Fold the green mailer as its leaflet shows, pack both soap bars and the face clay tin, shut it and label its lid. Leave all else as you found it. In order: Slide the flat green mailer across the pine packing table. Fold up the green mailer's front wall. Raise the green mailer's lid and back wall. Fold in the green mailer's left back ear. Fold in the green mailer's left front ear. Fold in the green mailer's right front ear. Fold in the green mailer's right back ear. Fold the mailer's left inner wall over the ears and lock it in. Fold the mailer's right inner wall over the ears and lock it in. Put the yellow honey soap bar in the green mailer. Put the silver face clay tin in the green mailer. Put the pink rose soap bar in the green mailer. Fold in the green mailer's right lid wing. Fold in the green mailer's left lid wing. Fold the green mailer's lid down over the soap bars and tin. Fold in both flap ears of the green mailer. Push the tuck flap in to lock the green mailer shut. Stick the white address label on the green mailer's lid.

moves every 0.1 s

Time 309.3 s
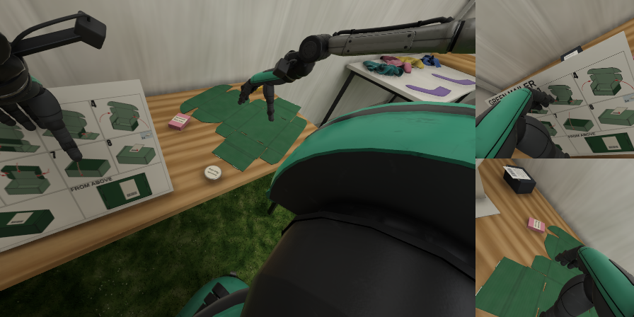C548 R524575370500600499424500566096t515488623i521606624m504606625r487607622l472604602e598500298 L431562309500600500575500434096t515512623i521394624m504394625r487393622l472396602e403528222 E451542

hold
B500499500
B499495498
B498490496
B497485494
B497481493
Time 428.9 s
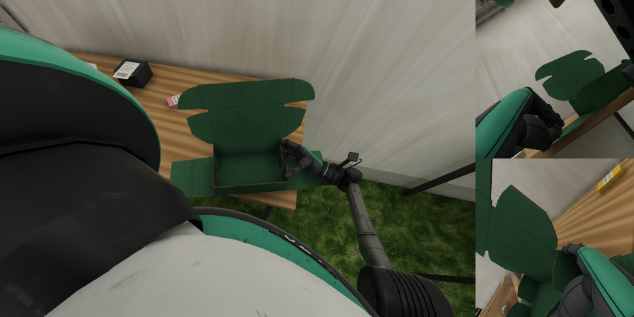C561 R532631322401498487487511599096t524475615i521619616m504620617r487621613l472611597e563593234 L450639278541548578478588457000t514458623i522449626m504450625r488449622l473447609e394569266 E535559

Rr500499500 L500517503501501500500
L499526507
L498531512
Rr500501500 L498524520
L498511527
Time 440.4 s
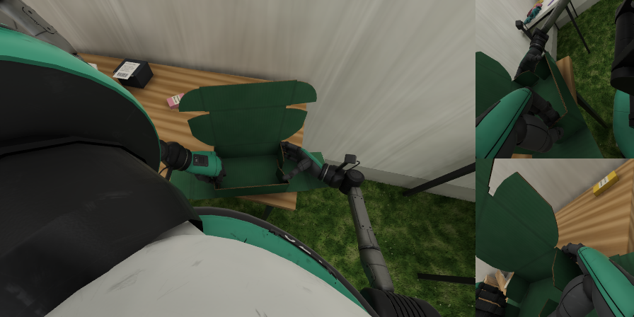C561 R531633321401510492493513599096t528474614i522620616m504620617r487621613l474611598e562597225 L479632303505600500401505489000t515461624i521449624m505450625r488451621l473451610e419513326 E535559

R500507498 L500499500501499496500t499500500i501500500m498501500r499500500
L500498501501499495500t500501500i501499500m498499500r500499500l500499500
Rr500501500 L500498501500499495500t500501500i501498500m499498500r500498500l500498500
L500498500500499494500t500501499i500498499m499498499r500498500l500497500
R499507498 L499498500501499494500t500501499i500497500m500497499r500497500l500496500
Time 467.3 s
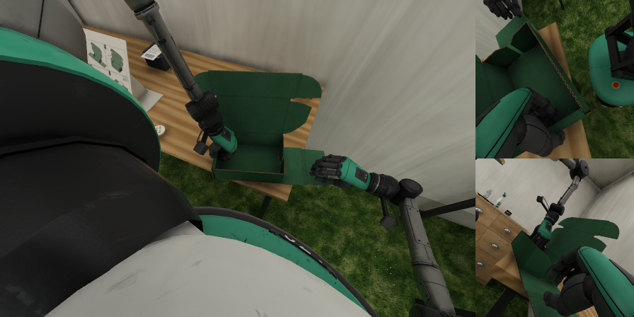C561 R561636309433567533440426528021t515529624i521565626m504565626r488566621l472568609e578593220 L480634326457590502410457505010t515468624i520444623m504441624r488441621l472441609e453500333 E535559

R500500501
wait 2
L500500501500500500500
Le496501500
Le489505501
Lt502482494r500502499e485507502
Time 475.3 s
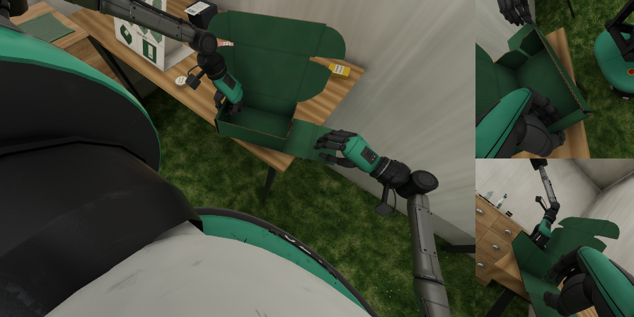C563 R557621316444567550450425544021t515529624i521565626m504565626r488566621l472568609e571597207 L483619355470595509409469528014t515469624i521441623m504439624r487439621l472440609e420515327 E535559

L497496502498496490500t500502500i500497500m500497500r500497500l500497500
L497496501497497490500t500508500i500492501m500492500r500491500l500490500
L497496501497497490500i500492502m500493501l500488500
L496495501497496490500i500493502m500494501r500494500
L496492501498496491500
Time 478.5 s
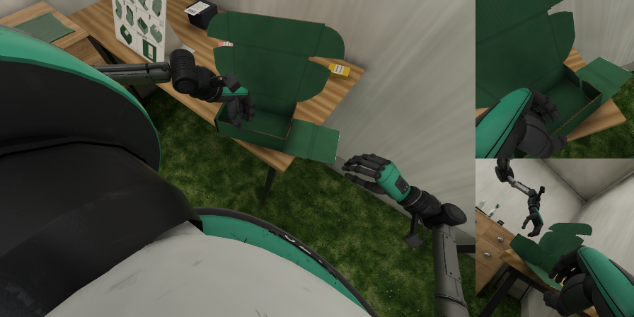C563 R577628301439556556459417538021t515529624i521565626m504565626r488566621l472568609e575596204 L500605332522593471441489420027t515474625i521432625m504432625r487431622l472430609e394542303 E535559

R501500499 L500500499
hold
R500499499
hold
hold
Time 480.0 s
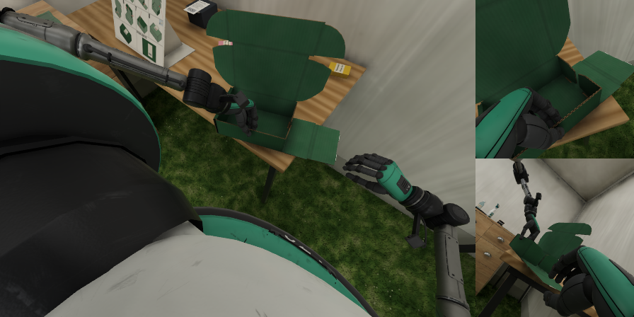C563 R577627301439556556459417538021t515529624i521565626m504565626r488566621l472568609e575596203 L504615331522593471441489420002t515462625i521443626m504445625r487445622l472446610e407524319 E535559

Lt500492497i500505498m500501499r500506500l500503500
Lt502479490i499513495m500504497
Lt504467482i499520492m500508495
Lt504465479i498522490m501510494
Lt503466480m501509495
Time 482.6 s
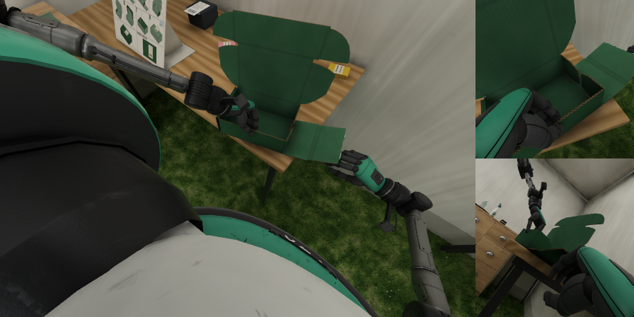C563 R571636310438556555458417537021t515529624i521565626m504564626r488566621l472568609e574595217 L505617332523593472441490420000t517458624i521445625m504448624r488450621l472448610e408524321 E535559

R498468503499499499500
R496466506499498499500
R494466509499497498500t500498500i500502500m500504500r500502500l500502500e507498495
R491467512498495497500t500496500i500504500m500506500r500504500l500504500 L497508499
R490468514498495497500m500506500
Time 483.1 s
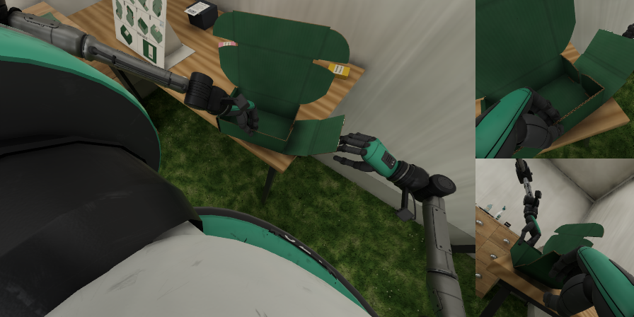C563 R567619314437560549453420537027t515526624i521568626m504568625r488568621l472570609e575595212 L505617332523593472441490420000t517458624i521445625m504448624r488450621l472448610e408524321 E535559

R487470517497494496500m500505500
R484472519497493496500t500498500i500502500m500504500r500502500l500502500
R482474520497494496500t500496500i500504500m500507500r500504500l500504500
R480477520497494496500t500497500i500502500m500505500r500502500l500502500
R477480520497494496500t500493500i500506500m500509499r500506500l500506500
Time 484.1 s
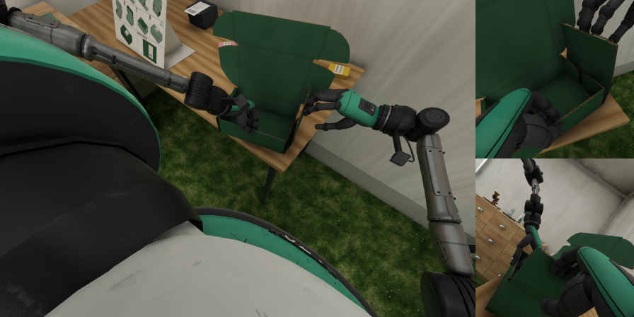C563 R548600330438571533437430532047t515517624i521576626m503581625r488577621l472579609e580587229 L505617332523593472441490420000t517458624i521445625m504448624r488450621l472448610e408524321 E535559

Rm501499500
R500501501
R499501502499500500500t500496500i500504500m501502501r500504500l500504500
R495502503498500497500t500495500i500505500m500504501r500505500l500505500
R490503504497499493500m500505501
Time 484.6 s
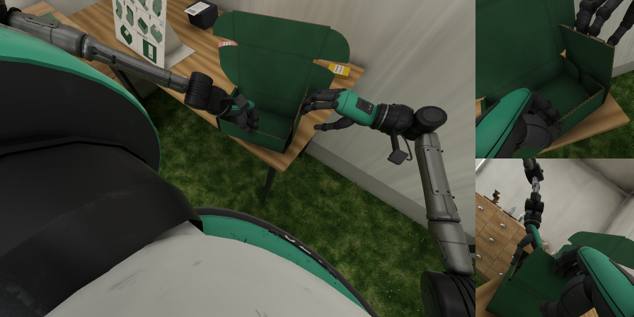C563 R547601330439573532435432534053t514513624i521580626m504583625r488581621l473583609e580587229 L505617332523593472441490420000t517458624i521445625m504448624r488450621l472448610e408524321 E535559

R486504505496499491500l500502500
R482506507495500491500i500501500
R476515511495500492500m499500500
R472523513496500492500t501504500i500497500m500498500r500497500l500498500
R479525511496500492500t501505500i500495500m500495500r500495500l500496500
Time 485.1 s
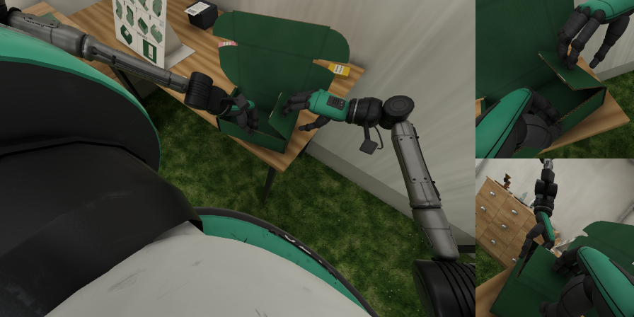C563 R535608335451584525426445538053t515514624i521581626m504583626r488580621l473583609e578586234 L505617332523593472441490420000t517458624i521445625m504448624r488450621l472448610e408524321 E535559

R488522507496500491500m500495500r500496500l500496500
R496516503496500490500t500502500i500497500m500495500l500497500
R500510501495500489500t500504500i500497500m500498500r500496500l500496500
R501506501494500488500t500509499i500495499m500497499l500496500
R500506502493500486500t500507499r500496500l500496500 L497508500
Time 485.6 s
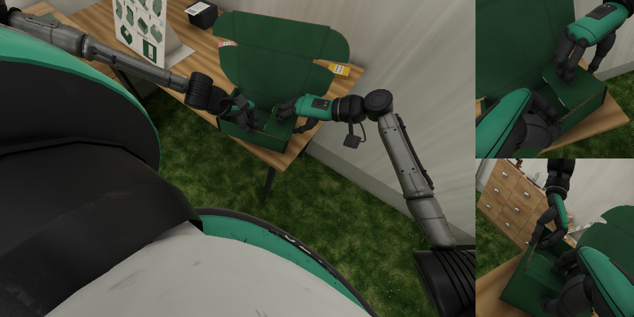C563 R534614335468593516417464542043t515520624i521577625m504580625r488574621l473577609e578583238 L505617332523593472441490420000t517458624i521445625m504448624r488450621l472448610e408524321 E535559

R499505502492500485500t500505499i500495499m500496499l500497500
R499505502492501484500i500495500r500498500
R499506502492501484500t500503500i500495500m500497500r500499500l500498500
R500506502492500484500t500503500i500495500
R501506502492500485500t500503500m500498500r500499500l500498500
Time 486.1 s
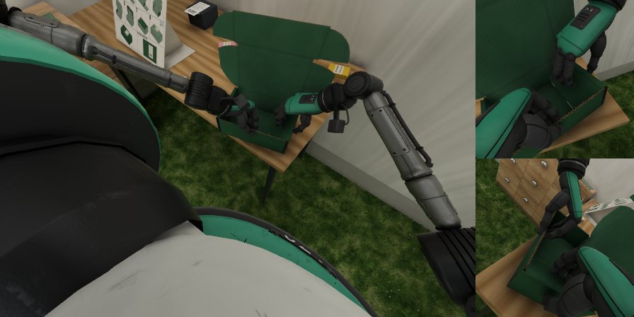C563 R534617335495600503411495545035t515524624i521573625m504576625r488573621l473573609e579577245 L505617332523593472441490420000t518458624i521445625m504448624r488450621l472448610e408524321 E535559

R502506501493500487500
R502506501495500490500t500502500
R503506501496500492500t500503500i500497500m500498500l500498500
R503505500t500503500i500497500m500498500l500497500
Rt500503499i500496499m500498500
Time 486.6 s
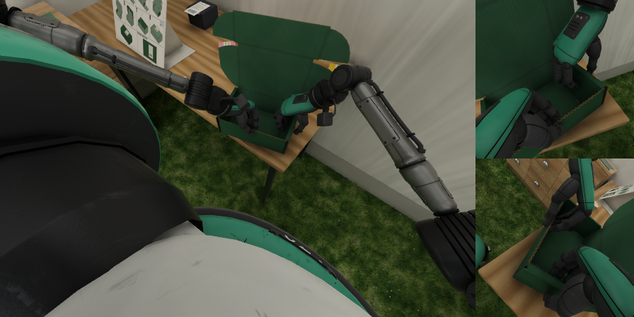C563 R536619335509599495411511545029t516528624i521570625m504573625r488572621l473570609e578573250 L505617332523593472441490420000t518458624i521445625m504448624r488450621l472448610e408524321 E535559

R501502501t500503499m500498500l500497500
Ri500496500m500498500
Rt500501500
hold
Rt500502500m500499500l500499500
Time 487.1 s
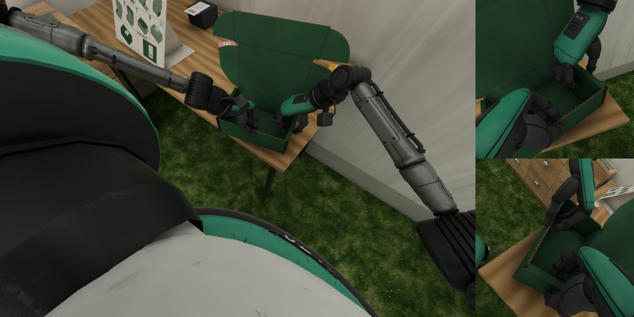C563 R536619335509599495411510545025t516530623i521569625m504571625r488572621l473568609e578573250 L505617332523593472441490420000t518458624i521445625m504448624r488450621l472448610e408524321 E535559

R501501501i499496499m500498500
hold
Rt500503500l500499500
Rt500504499i500495499m500498500r500499500
R500502502t500505499i500494499
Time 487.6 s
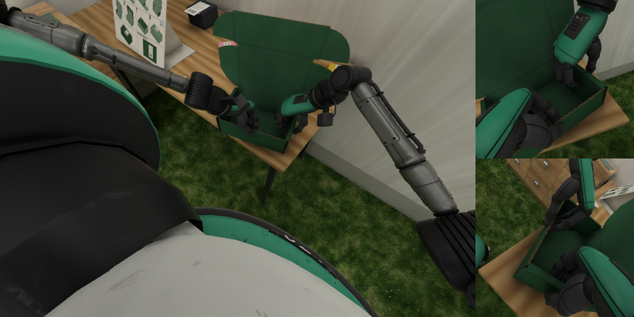C563 R536619335509599495411510545022t516532623i521568625m504570625r488571621l473567609e578573250 L505617332523593472441490420000t518458624i521445625m504448624r488450621l472448610e408524321 E535559

Rt500506498i500493499m500497499l500499500
R500502502t500508498r500499500
Rt500509498i500493499
Rt501511497r500499500l499499500
Rt501512497i499492498m500497500r500499500
Rt501513496i499491498r500498500l500499500
Rt501514495i499490497m500496499l500499500
R501501501t501516495i500489497m500495499r500498500l500499500
Rt501517495r500498500
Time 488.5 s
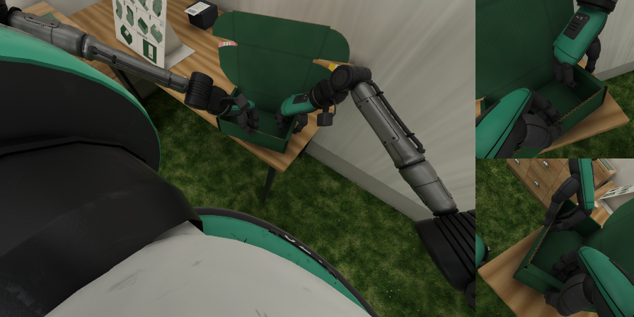C563 R536619335509599496411510545020t515532623i521566625m504568625r488568621l472564609e577573250 L505617332523593472441490420000t518458624i521445625m504448624r488450621l472448610e408524321 E535559

R501501501t502518494i500488497
R501501501t502519493m500495498r500498500l500499500
Rt502521492i499487496m500494498r500498499
R501500501500500501500
Rt502522492i499486496m500493498r500497499l500499500
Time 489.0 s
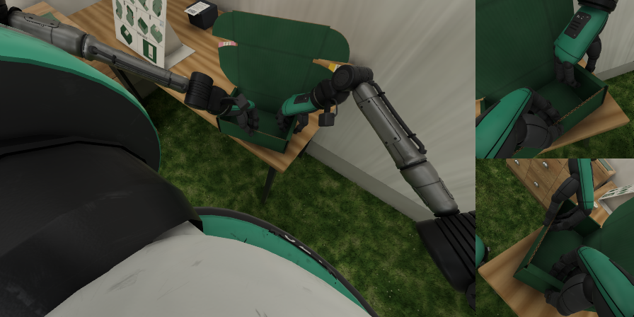C563 R536619335508600496411509545018t515533623i521566625m504567625r488567621l472563609e578573250 L505617332523593472441490420000t518458624i521445625m504448624r488450621l472448610e408524321 E535559

R501500501t502523491i499485496r500498500
R501499501t503524490i499484495m501492497
Rt503525489r500497500
R501499500t503526489i499482494m501491497l500499500
R502499500t503527488r500496499
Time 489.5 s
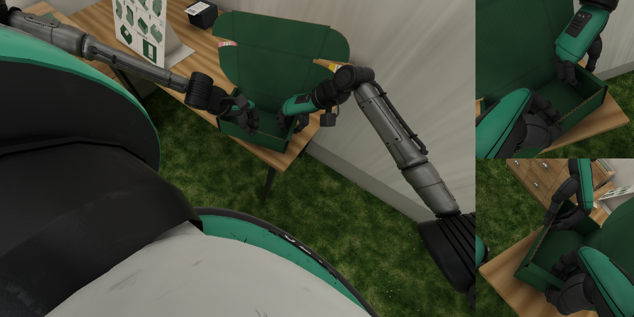C563 R536619335508600496411509545014t516535623i521564625m504565625r487566621l472563609e578573249 L505617332523593472441490420000t518458624i521445625m504448624r488451621l472448610e408524321 E535559

hold
R500498501t503527488i500483494m500492498r500496499l500497499
R499496501t503525488i500484494l501496499
Rt504527487i499483494m500493498
R499496502t504529486i499482494r500497499
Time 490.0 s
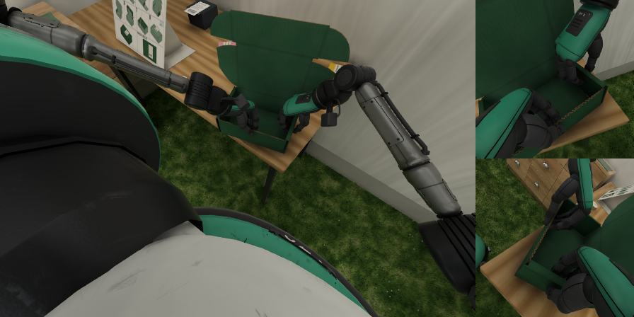C563 R537618334508600496411509544008t516538622i521560625m504562624r487563621l473561609e578573249 L505617332523593472441490420000t518458624i521445625m504448624r488451621l472448610e408524321 E535559

R500496502t504531484i499482493m500492497l500497499
R500496501t504532483i499481492
R500496501
hold
hold
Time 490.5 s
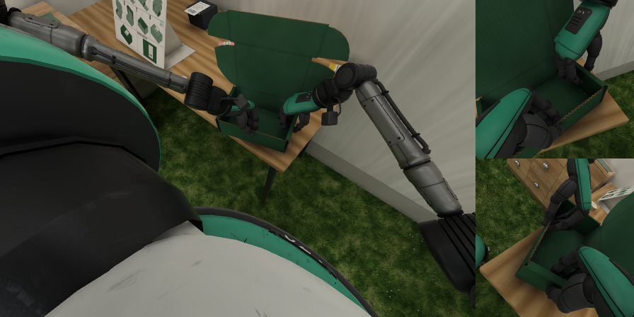C563 R537617335508600496411509544008t515538623i522560625m504562624r487563621l473561609e578573250 L505617332523593472441490420000t518458624i521445625m504448624r488451621l472448610e408524321 E535559

hold
R500499501498501498500t504530485i498482493l499498500
R499500501497501494500t503526488i499484494m500494498r501498500
R499501502496501492500t503523490i499486495r501499500
R499502502496501492500t503521491i500487495m500495499
R499502501496501493500t503520492i499488496m500496499l500498500
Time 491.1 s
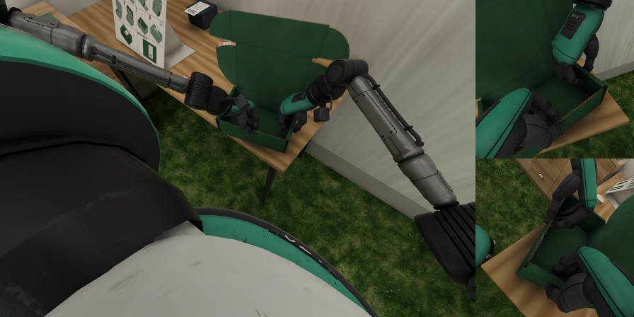C563 R536618335517598491412519544009t515537623i521560625m504562625r488563621l472561609e576571253 L505617332523593472441490420000t518458624i521445625m504448624r488451621l472448610e408524321 E535559

R499503501496500493500t503519492i499489496
R500503501496500493500
R500503500496501493500m500497499e497490509
R500504500496501493500t503518493i500490497
R501505500497500493500e497489509
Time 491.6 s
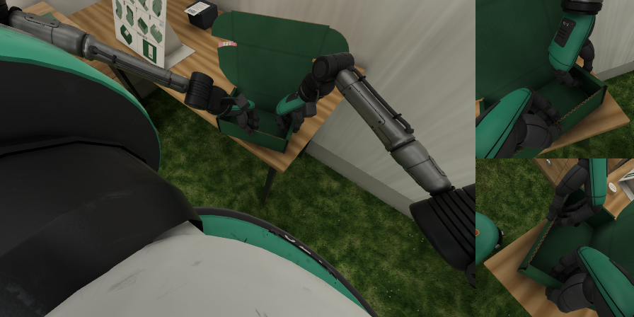C563 R536619335528595485415532543010t515537624i521560625m504562624r488563621l472560609e574567257 L505617332523593472441490420000t518458624i521445625m504448624r488451621l472448610e408524321 E535559

R501505500497500493500e497490508
R502506500496501493500r499500500e496491508
Re497495505
hold
hold
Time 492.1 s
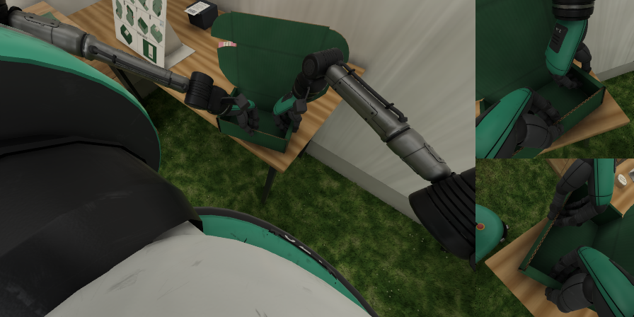C563 R536619335535592482418539542010t515536624i521560625m504563624r487563621l472559609e573563260 L505617332523593472441490420000t518458624i521445625m504448624r488451621l472448610e409524321 E535559

R504505499499500498500
R504505499499500499500t502514495i499493498m500497500
R504504499500501501500t501505499i500497500m500499500
R504503498502502504500t500499500i500501500m500501500r500501500l500501500e511502494
R504501498503503506500t500499500i500501500r500502500l500502500e517500491
R504500498504504508500t500499500i500502500m500503500r500503500l500503500e518502489
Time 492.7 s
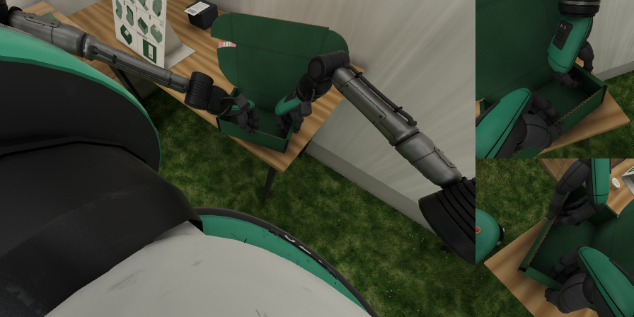C563 R536619335530594485417533544014t515534624i521562626m504564625r487564621l472560609e576563258 L505617332523593472441490420000t518458624i521445625m504448624r488451621l472448610e408524321 E535559

R503498499505504509500t500498500i500502500m500503500r500503500l500503500
R502497499505503509500t500493500i500506500m500506500r500505500l500505500
R501497499505503509500t500490500i500508499m500508500r500507500l500508500
R501496500505504509500m500505500l500508500
R501494500504504509500t500495500i500503500m500501501r500502500l500507500
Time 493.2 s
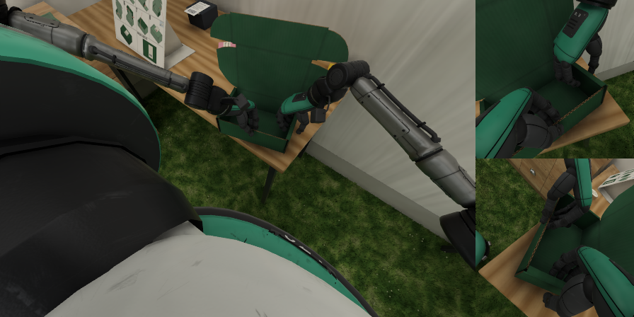C563 R536617334513599492416516552031t515525624i521570625m504572625r487572621l472570609e583567251 L505617332523593472441490420000t518458624i521445625m504448624r488451621l472448610e408524321 E535559

R501489499504503507500r500499501l500503500
R501479497503502505500 L496507499
R502471496501502502500 L496505500
R505474495500506501500 L496504504499500502500
R509483494500512501500e510502489 L496502511499501502500
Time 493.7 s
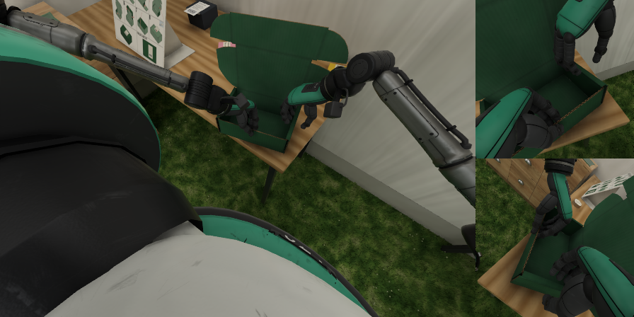C563 R537606333506600496419507558033t515524624i521571625m504571626r487571622l472573609e588567247 L505617332522593472441490420000t518458624i521445625m504448624r488451621l472448610e408523321 E535559

R513492494501516500500e510507484 L497501522500503501500
R515496494501518500500t500497500i500503500m500502500r500503500l500503500 L499502530500505500500
R515498495501519500500t500491500i500508500m500508500r500508500l500508500 L500502534500506501500
R515499496501519501500t500486500i500513500m500513500r500512500l500513500 L500501536500506501500
R515499499501519501500t500483500i500516500m500516500r501514500l500515499 L501501537500506501500
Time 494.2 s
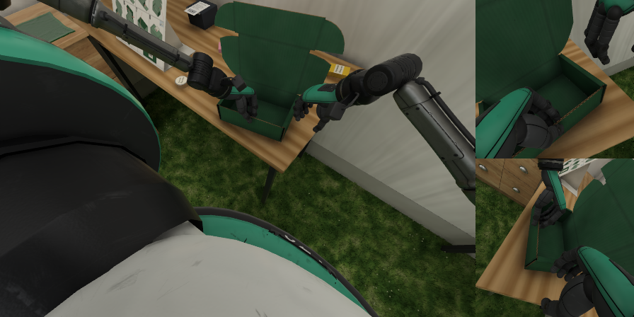C563 R544604329504600496439505579044t515518624i521576626m504576626r487577622l472579609e594570239 L504617345519593470435489425000t518458624i521445625m504448624r488451621l472448610e421511327 E535559

R514500500501519500500t500482500i500517500m500517500r500517500l500514497 L501501536500506500500t502473486i499516493m500506497r500502499
R513500501501519500500t500482500i500517500m500517500r500516499l500513495 L501501528500505500500t500490496i500506498m500502499r500501500
R513501500501518500500t501484499i500515499m500516500r500514499l501509496 L500500518500503501500t500501500i499500500m500499500r500499500l500499500
R513500500501518500500i500509498m500511499r500509500l500507496 L499499509t500501500i499499500m500498500r500498500l500498500
R513500500501519500500r500506500l499506497 Lt500501500i499498500m500498500r500498500l500497500
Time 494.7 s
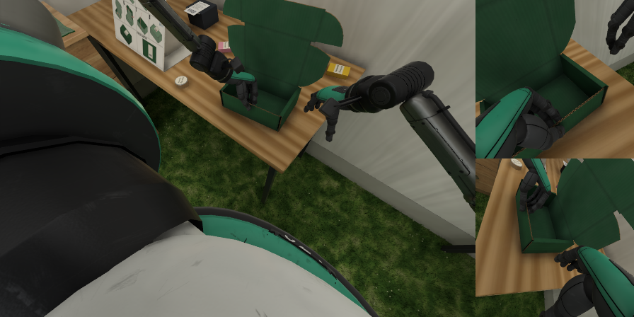C563 R552604329502600497472504596096t515489623i521604625m504605626r487603622l473601604e595572234 L504617358516593468429489430001t518461624i521444626m504446624r488450621l472448609e442499330 E535559

R513500500501519500500r500504500l499504498 L500498500t500501500i500497500m500497500r500497500l500497500
R513500500502519500500 L500497500t499505499i500494499m500494500r500493500l500494500
R513500500502519500500 L500496500t498511500i500490500m500489501r500487500l501487500
R513500500501518500500 L499493500i500493500r500490500l500488500
R513500500501518500500 L497484500501501500500r500491501l500491500e498487493
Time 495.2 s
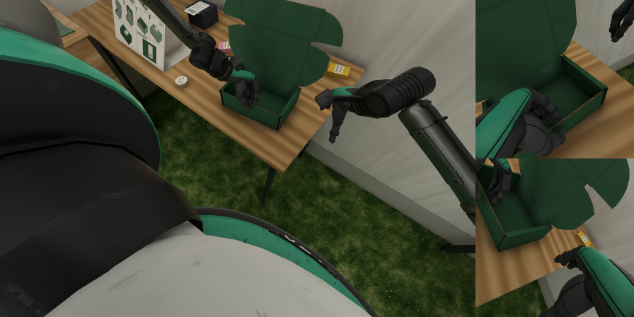C563 R559604329500600499507501600096t516488623i521602625m504607625r487606622l472605602e594574231 L504615359516593468429489430020t516470624i521434625m504436625r488438621l472435610e443498330 E535559

R513500501501519500500 L494476500503500501500t499502500l500497500e492481488
R512500500501518500500 L489478496507499504500t499506500i500495500m500494500r500492500l500493500e477485486
R511500500501516500500 L484485490511498507500t499512500i500489500m500489500r500489500l500489500
R507500500501511500500 L481491486513497509500t500516500i500485500m500484500r500485500l501486500
R502500500500505500500 L481495484514497510500t500518500i500483500m500483500r500483500l500484499
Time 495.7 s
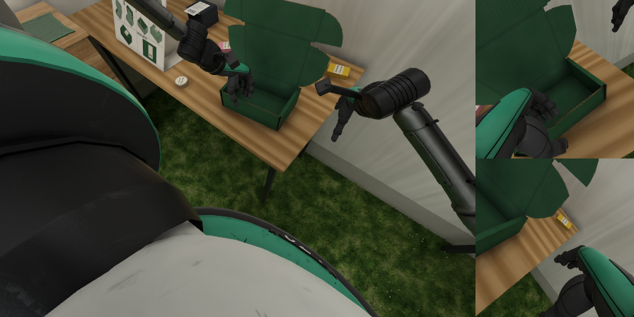C563 R565604330499600500535500593096t516488623i521602625m504607625r487606622l472605602e592576232 L498606356509598482432493427044t515482624i521423626m504423625r488423622l472421610e427494322 E535559

L483496486514498509500t500518500i500483500m500483500r500484500l500484497
R501500500 L486496488512499508500t500518500i500483500m500483500r500484500l500485495
L492497493507499505500t500517499i500484499m500483500r500484500l500487494
Lt500512499i500489499m500487500r500490500l500490495
Li500494499r500492499
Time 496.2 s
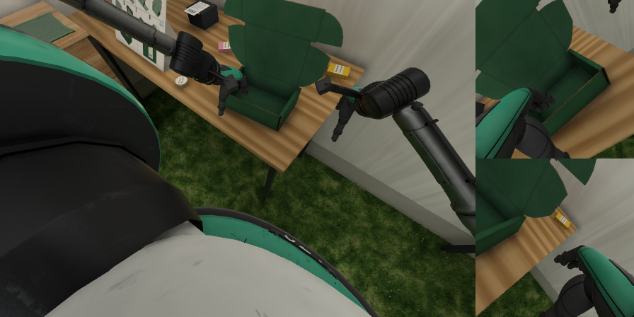C563 R565604330499600500536500593096t516488623i521602625m504607625r487606622l472605602e592576232 L492604352499600500434499425096t515510624i521396625m504396626r488398622l472397603e413501318 E535559

hold
R501500503500501500500 Lt500501500
R512501517500502500500e499493511 Lt500501500
R524503534500504500500e496489521
R531504543500505500500e492486527
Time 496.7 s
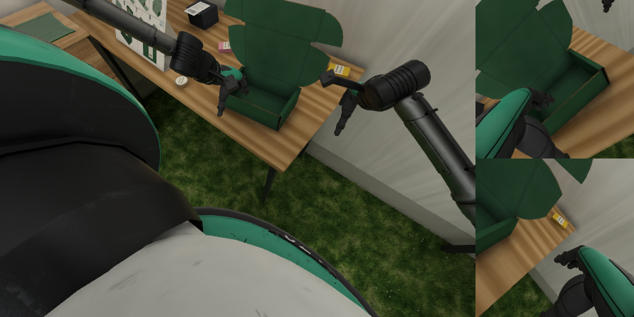C563 R570605337499600500539501592096t516488623i521602625m504607625r487606622l472605602e592573237 L492604352498600499434499425096t515512623i522394624m504394626r488394621l472395602e414500318 E535559

R531504545500505500500
R531503544501504499500
R529503540501504499500
R519502525
R507500510
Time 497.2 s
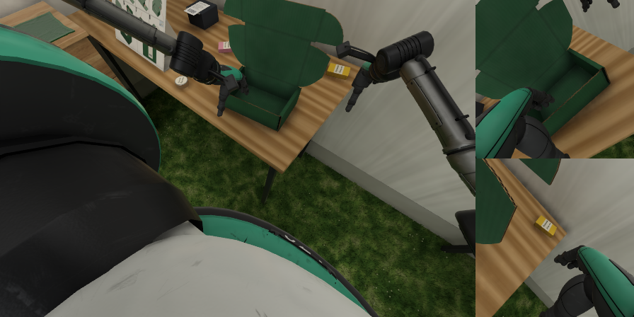C563 R584607357499600499546501589096t516488623i521602625m504607625r487606622l472605602e585565251 L492604352498600499434498425096t515512623i522394624m504394626r488394621l472395602e414500317 E535559

hold
hold
hold
Lr500501501
Li501500500m501500500r500521501l500509504
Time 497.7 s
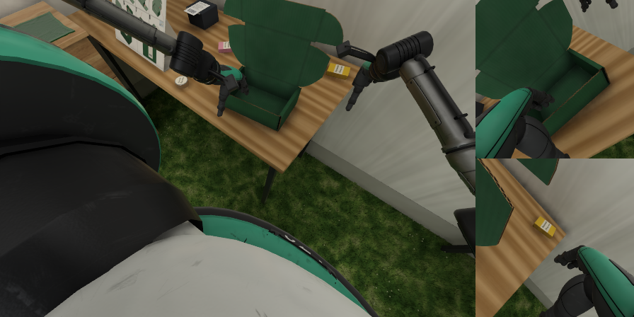C563 R585607357500600500546500589096t516488623i521602625m504607625r487606622l472605602e585565251 L492604352498600499434498425096t515512623i522394624m504394626r488395622l472395602e414500318 E535559

Li502500500m502500500r501553486l503537506
Lr502559460l507561486
Lr502539448l506552460
Lr502513461l505526457
Ll501503475
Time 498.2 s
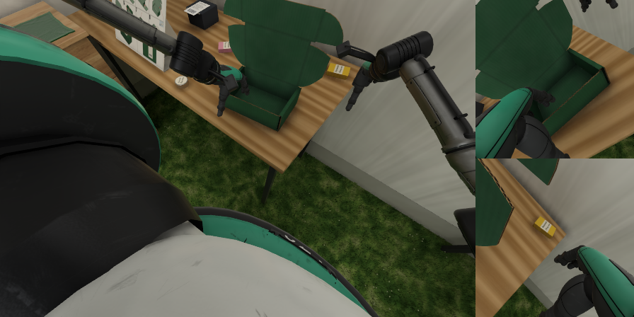C563 R585607357500600500546500589096t516488623i521602625m504607625r487606622l472605602e585565251 L492604352498600499434498425096t515512623i523394624m506394626r490460569l479462567e414500318 E535559

Ll500500492
hold
Rm501500500r500499500 Ll500500498
Ri501504499r500480501l501492504
Ri502504499m502500500r501448487l503463506 Ll500500498
Rr502438457l507439486 Ll500500498
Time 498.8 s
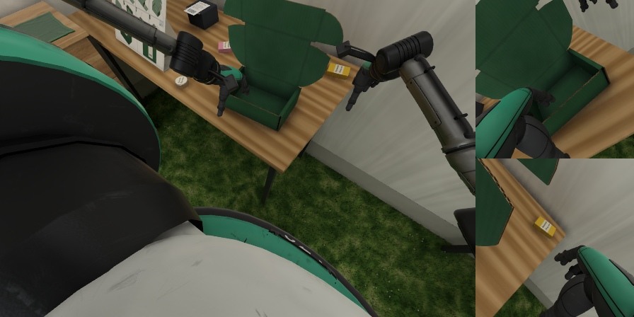C563 R585607357500600500546500589096t516488623i522605624m505607625r487580621l473590608e585565251 L492604352498600499434498425096t515512623i523394624m506394626r490460566l479461562e414500318 E535559

Rr503460447l506448460
Ri501500500m501500500r502487462l505475456
Rl501496475
Rr500500495l500500492
Rr500500498
R500500499500501500500l500500498
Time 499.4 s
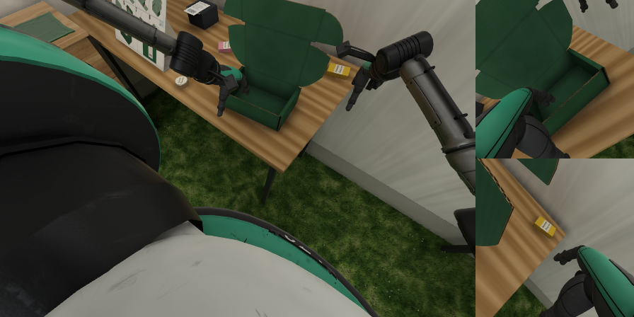C563 R585607357500600500546500589096t516488623i524605625m506607625r490540567l479538563e585565251 L492604352498600499434498425096t515512623i523394624m506394626r490460566l479461560e414500318 E535559

R501500498 B501501500
R502500497l500500498 B501502501
R503500497l500500498 B501503501
R503500496 B501504501
R504499494 B502505502
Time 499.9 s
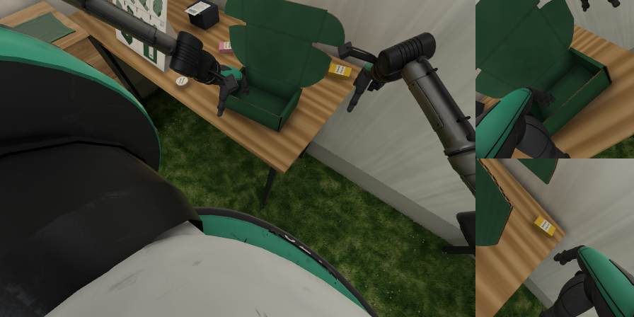C563 R586607356500600500546500589096t516488623i524605625m506607625r490540566l479538560e586566250 L492604352498600499434498425096t515512623i523394624m506394626r490460566l479461560e414500318 E535559

R505500493 B503506502
R506500493 B503506502
R506500492500501500500 B503507502
R507500491 B504508503
R507499490 B504509503
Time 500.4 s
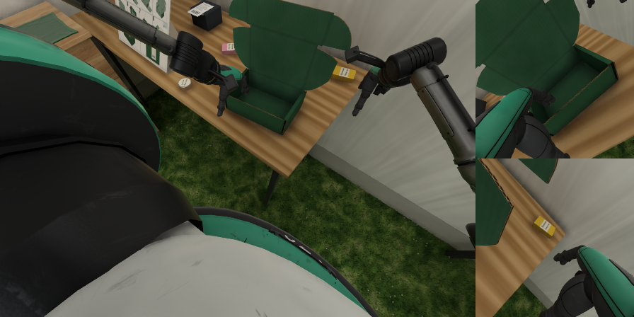C563 R589607352500600500547500588096t516488623i524605625m506607625r490540566l479538560e588567246 L492604352498600499434498425096t515512623i523394624m506394626r490460566l479461560e413500318 E535559

R508500489 B504509503
R508500488500501500500 B504510503
R509500487 B505511504
R510500487 B506512504
R510500486499501501500 B506512504
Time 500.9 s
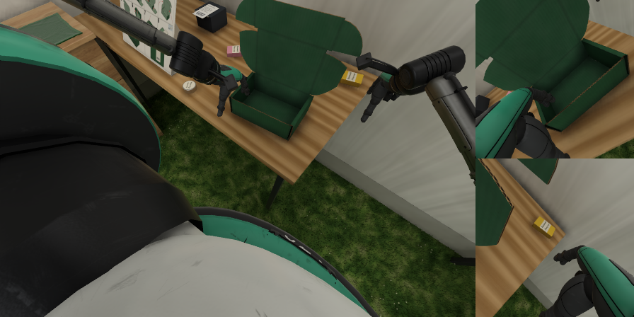C563 R593607346500600501548499588096t516488623i524605625m506607625r490540566l479538560e593569240 L492604352498600499434498425096t515512623i523394624m506394626r490460566l479461560e414500318 E535559

R510500485e511500486 B506512504
R510500485500501500500 B506513505
R512500483 B506514505
R512500483500501500500 B506514505
R512500483 B506514505
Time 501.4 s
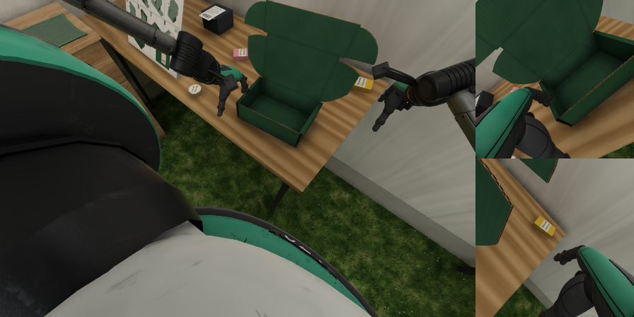C563 R599607337500600500550500587096t516488623i524605625m506607625r490540566l479538560e598570232 L492604352498600499434498425096t515512623i523394624m506394626r490460566l479461560e414500318 E535559

R512499483500501500500 B507515505
R512500481 B507516505
R512500481500501500500 B507516505
R512500481 B507515505
R513500481499502501500 B507516505
